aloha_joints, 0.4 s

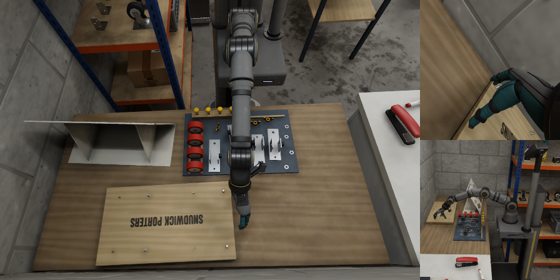R joints 7 62 4 51 -2 30 -12, 708 -39 80, 0 -10 -100, 99 10 -1, 81, tips 13 -11 103, 18 89 104, 4 90 105. Torso joints 563. Base. Camera 850 -97 890, -44 -4 -90, 1 100 -5
[0.115, 1.079, 0.074, 0.892, -0.043, 0.527, -0.205, 1.00, 0.013, -0.011, 0.103, 0.018, 0.089, 0.104, 0.004, 0.090, 0.105, 0.563, 0.000, 0.000, 0.000]

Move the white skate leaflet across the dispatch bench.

[0.115, 1.075, 0.072, 0.899, -0.041, 0.525, -0.206, 1.00, 0.012, -0.011, 0.103, 0.018, 0.089, 0.104, 0.003, 0.090, 0.105, 0.586, 0.000, 0.000, -0.001]
